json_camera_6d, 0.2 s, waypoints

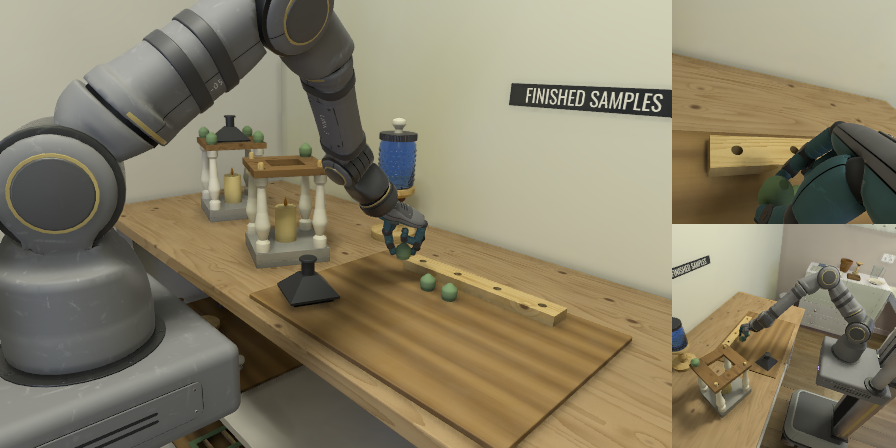R 120 45 886, -2 79 61, 100 1 2, 12, tips 12 23 104, 13 57 105, 6 38 52. Base. Camera 1199, 2 -95 -30
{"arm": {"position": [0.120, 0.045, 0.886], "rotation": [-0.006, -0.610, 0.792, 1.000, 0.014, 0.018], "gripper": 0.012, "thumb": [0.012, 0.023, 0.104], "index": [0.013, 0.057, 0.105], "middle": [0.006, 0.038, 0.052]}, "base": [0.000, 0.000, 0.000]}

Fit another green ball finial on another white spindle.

{"arm": {"position": [0.092, 0.001, 0.886], "rotation": [0.009, -0.603, 0.798, 1.000, 0.016, 0.001], "gripper": 0.000, "thumb": [0.013, 0.033, 0.101], "index": [0.014, 0.047, 0.103], "middle": [0.006, 0.038, 0.052]}, "base": [0.000, 0.000, 0.000]}
